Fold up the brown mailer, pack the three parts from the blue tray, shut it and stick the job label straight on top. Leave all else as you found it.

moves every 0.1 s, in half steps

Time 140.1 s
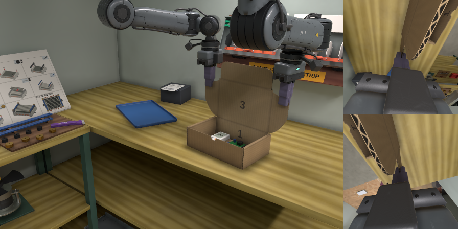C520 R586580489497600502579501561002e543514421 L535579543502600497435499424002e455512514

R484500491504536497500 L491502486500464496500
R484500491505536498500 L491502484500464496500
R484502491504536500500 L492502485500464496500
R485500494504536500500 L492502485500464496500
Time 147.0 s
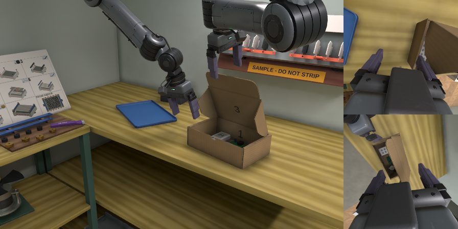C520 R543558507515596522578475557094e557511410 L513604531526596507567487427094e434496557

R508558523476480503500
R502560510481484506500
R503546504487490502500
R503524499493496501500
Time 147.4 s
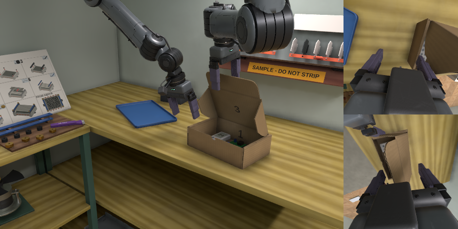C520 R544569510511599509572486567094e545514416 L513604531526596507567487427094e434496557

R502506501
hold
hold
R502510501 L501510498
R505520503498500504500 L503522495
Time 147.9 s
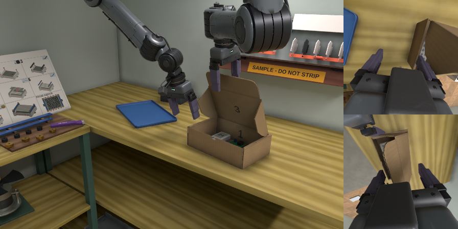C520 R545570510510599509573486567094e543514417 L513605531526596507567487427094e434497557

R505526503497500505500 L500528491
R505532503497502505500 L497526494
R497536496 L496520495
R491538491 L494520494
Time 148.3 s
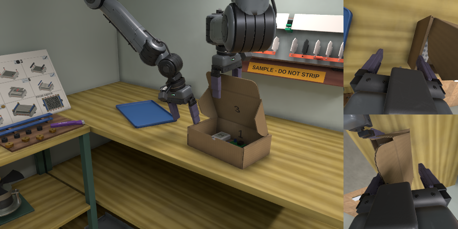C520 R545577510507600507573490567094e537514418 L513609530528596506567485428094e435498555

R489540483501500498500
R484542480502500496500
R484548480502500496500
R486552483505500496500
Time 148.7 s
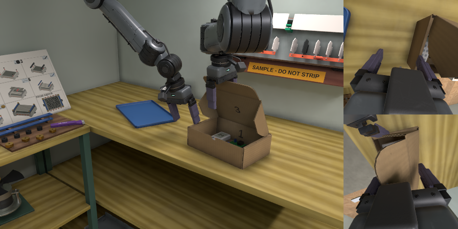C520 R542584507508599508573489567094e534514415 L513609529529596505567484428094e435498555

R491556488510500490500e481500485
R488562484512498486500e482498483
R491558484516498483500
R493554487516498483500
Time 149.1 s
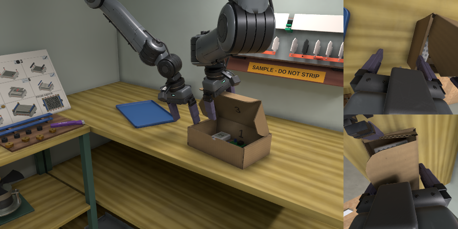C520 R542593508524595522570468564094e534514412 L513609529529596505567483428094e435498555

R503538495517500482500
R527508521523502478500
R533498527524500477500
R535494528523500474500
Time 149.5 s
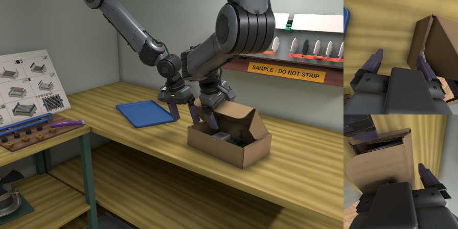C520 R544598510539585536563447557094e534514412 L513609529529596505567483428094e435498555

R538490532526500473500
R536488531526500473500
R529488522521500477500
R519492515516500483500
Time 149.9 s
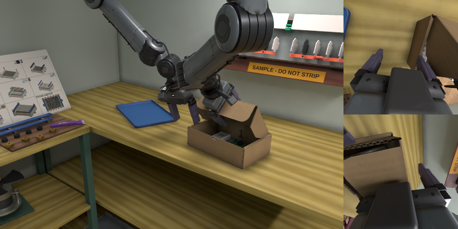C520 R550595515552570549552429547094e534514416 L513609529529596505567483428094e435498555

R506504501508500489500
R491514486
R479512475497500501500
R470498468495502504500
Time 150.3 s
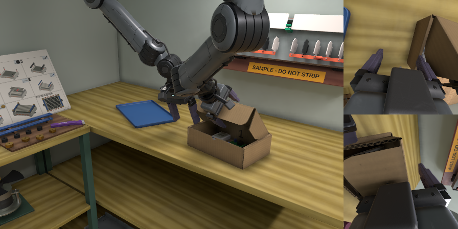C520 R549596514556565552548424544094e532514416 L513609529529596505567483428094e435498555

R454474455490500510500
R442452444484500517500
R440440438482500520500
R445430446480500521500
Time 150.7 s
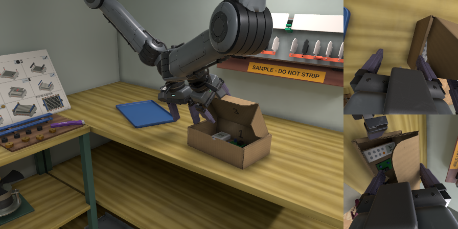C520 R537586503548576545556435551094e530513404 L513609529529596505567483428094e435498555

R462418461477500522500e494498481
R479410480478500524500e477500506
R506416506480500521500e447500531
R529432527482500517500e428498559
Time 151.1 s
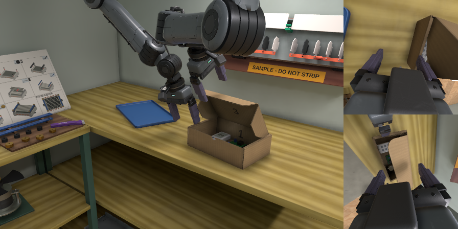C520 R533568499533589532565454560094e524513404 L513609529529596505567483428094e435498555

R543462539489502512500e435494567
R544486537494502508500e453494559
R528498520e475496534
hold
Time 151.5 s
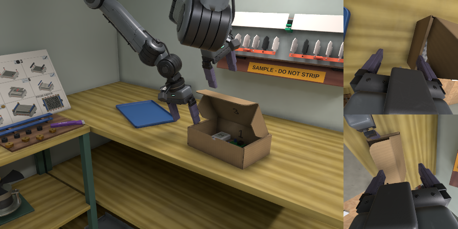C520 R541563507527592526569462562094e514512415 L513609529529596505567483428094e435498555

hold
R499500497500500500500
R501502498
R504516502498498499500e488496501
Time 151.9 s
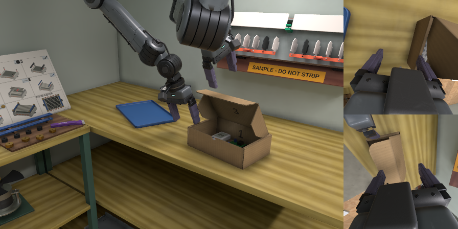C520 R542563507528592526568462562094e514512415 L513609529529596505567483428094e435498555

R505534503e476492498
R497548494e479494484
R485556481e487496470
R477562472e489494465
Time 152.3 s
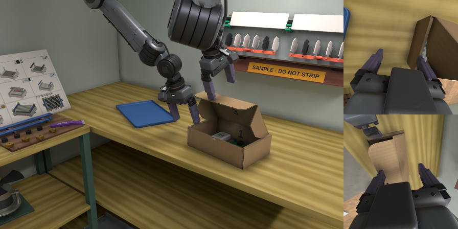C520 R540574505528593526568462563094e510511413 L513609529529596505567483428094e435498555

R471566469e488492467
R476570473e490494476
R485570481500498500493
R498562492497498501500
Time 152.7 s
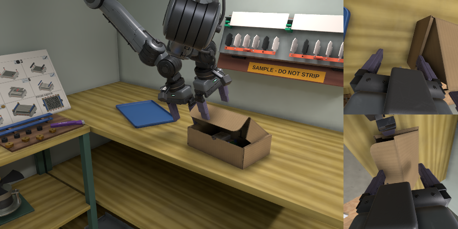C520 R536588501527593526568462563094e508509407 L513609529529596505567483428094e435498555

R510554503495500504480
R517542514494500508500
R519534515490500510500
R515530510490500510500
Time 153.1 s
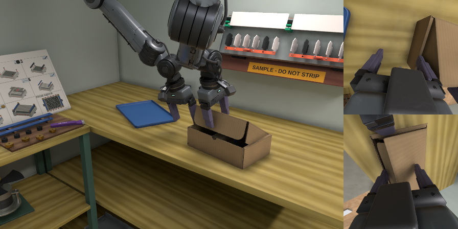C520 R538598503521596519570472565074e510510414 L513609529529596505567483428094e435498555

R507528504491500509508
R499526497490500510500
R497524494486500513500
R500516496490500510500e522506514
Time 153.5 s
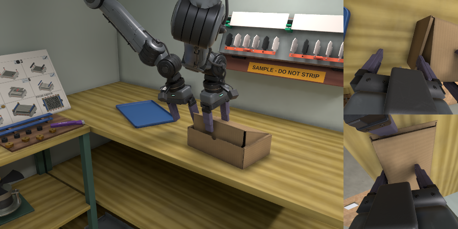C520 R538603503513598512572482567076e512511420 L513609529529596505567483428094e435498555

R502510496e536510497
Re542510489
R504504497496498503512e544510490
R498508492487498511500e533506506
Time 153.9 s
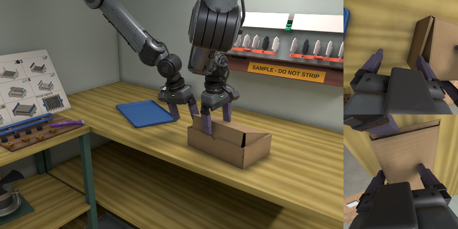C520 R538604503510599509572486568094e520513418 L513609529529596505567483428094e435498555

R491510488480500521500e513500527
R490516485475500525500
R491520486476500523500
R492516489484500517500
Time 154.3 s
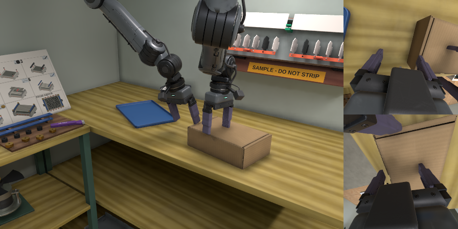C520 R537607502494600494573508568094e522513426 L513609529529596505567483428094e435498555

R494510490491500509500
R494508490494500506500
hold
hold
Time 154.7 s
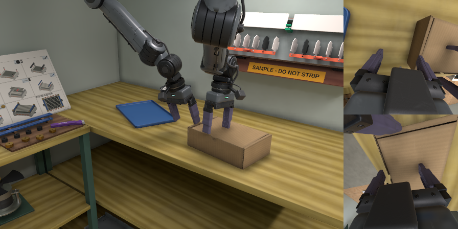C520 R537607502492599493573510568094e522512428 L513609529529596505567483428094e435498555

R494500490 L493506496
R494488490496500503487 L494492499508502506496
R502470488 L494474506509504505500
R517452489500500500475 L497458519510506503491
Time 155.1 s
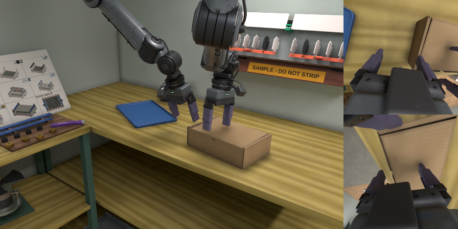C520 R537602500492599492573511568094e522513425 L512605530527596508566488426092e434497556

R533444486501500498500 L492460536518510505500
R544444478502500496468 L483470548525516504495
R551444473505500496500 L480476558528520503500
R551444473505500496484 L479478561530522503495
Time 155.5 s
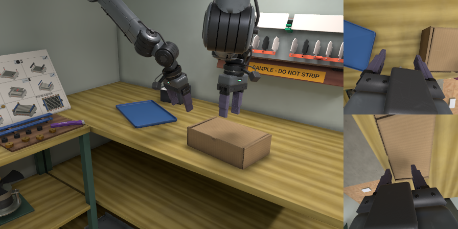C520 R547589495495600495573507568049e527514415 L509598541526594522556504417075e433492563

R549444472505500496500 L479480561530524503500
R552444471505500496487 L479480561530524503495e506482531
R551444473503500495500 L479478561530522503500
R550446475502500496500 L479476561530522503495
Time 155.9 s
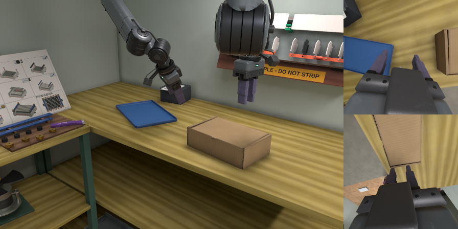C520 R557578490498600498573503568029e531513406 L505594553530588536542522412070e434488569

R545452476502500496500 L479478559530522503500
R534462480504500497500 L479478559530522503495
R521478486 L479476559530522503500
R507492495 L479476559530522503494
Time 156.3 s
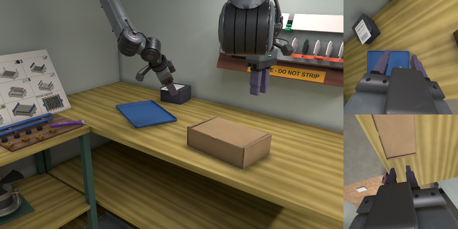C520 R565569485500600500573500568029e533513402 L500588566535579550526543413060e433485572

R502498501 L481476560530522503500
L479476559530522503495
L480476558529522502500
L480476558529522502495
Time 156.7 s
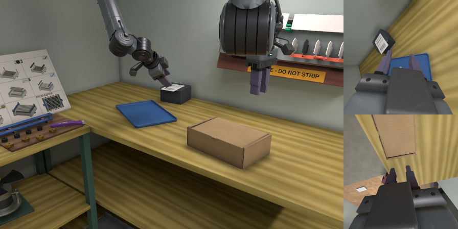C520 R565569485500600500573500568029e533513402 L495582581545566561509564424044e431481575

L480476558530522503500
L480476558530522503495e500488513
L481476556530522503500e501488514
L481474556530520503495
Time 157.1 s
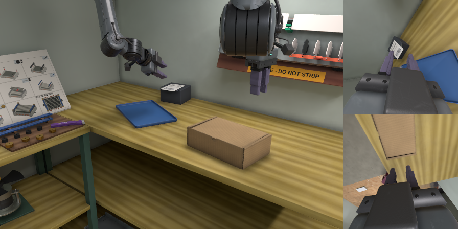C520 R565569485500600500573500568029e533513402 L492577592553554565497578438039e431478578

L481474556530520503500
L482476554529522502496e485486499
L482476554528522503500e478490490
L480478550528520503500e483492493
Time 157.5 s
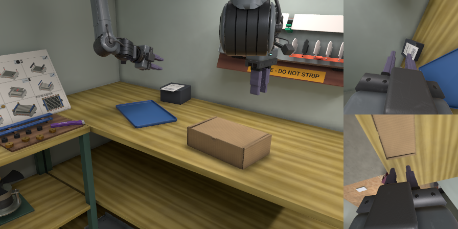C520 R565569485500600500573500568029e533513402 L487571606564539566486591461030e428476578

L486482538521516502500e493496496
L491486525515512501500e495498497
L496494512
L498500504
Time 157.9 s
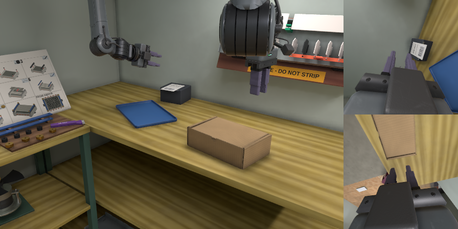C520 R565569485500600500573500568029e533513402 L485569611569533564482594471030e426475577

hold
L500500500
hold
R500508500e509508500 L500508500e501510498
R500522500e509522500 L500522500e501524498
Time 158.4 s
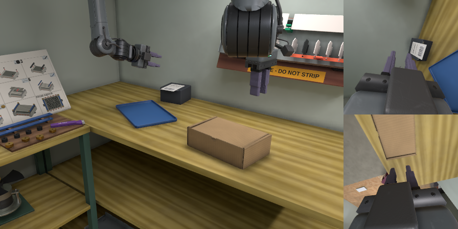C520 R565570485500600500573500568029e534514402 L485569611569533565482594471030e427476577

R501536498e503534499 L501536498e501538498
R500548500e496540500 L500548500e500546496
R500550500e496542500 L500550500e501550494
R500546500e498540499 L498546499e502546496
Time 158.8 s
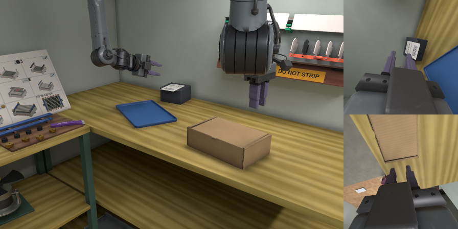C520 R565581485500600500573500568029e533522402 L485580611569533565482594471030e427485576

R500540500e501540498 L500542500e500542500
R500540500e501540498 L500540500e500540500
R500540500e501540498 L500538500e500540500
R500540500e501540498 L500540500e500540500
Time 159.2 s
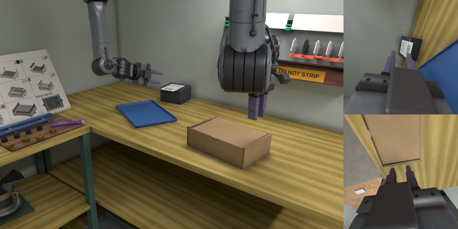C520 R565590485500600500573500568029e533531402 L485590611569533565482594471030e427495576

R500540500e501540498 L500540500e500540500
R500532500e504540497 L500532500e500534504
R502520501e507532495 L500520500e498522508
R502506501e506516497 L500506500
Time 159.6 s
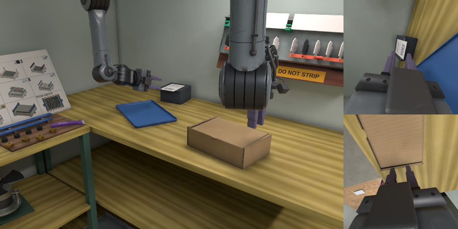C520 R565596485500600500573500568029e534539402 L485596611569533565482594471030e427502577

Re501502498
hold
hold
hold
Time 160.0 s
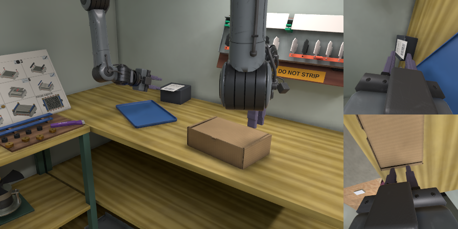C520 R565596485500600500573500568029e534540402 L485595611569533565482594471030e426502577

L505508507504500497500
L511518517506500497500
L519528528510500494500
L526534537514500491497
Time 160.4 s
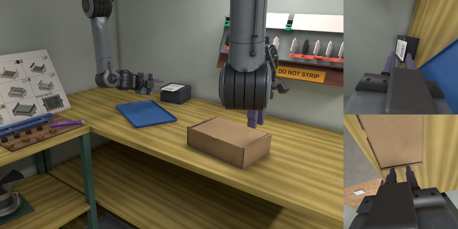C520 R565596485500600500573500568029e534540402 L488600616570526566486596477030e429508574

L530534541514500491500
L528530540513500493500
L524522540509500496500e538548464
L520514535e529532479
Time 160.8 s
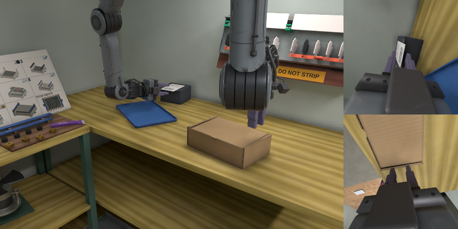C520 R565596485500600500573500568029e534540402 L495606624572517568491598485027e438522564

L513508527503498499500e523516492
L509502521e515510497
Le505502498
L501500503500500500497
